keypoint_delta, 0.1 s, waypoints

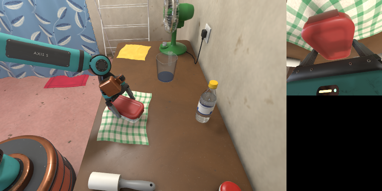R -109 542 490, 40 89 -22, 48 0 88, 110. Camera 601, -4 70 72, 100 5 0

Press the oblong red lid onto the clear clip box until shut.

R491469505499501500499501500
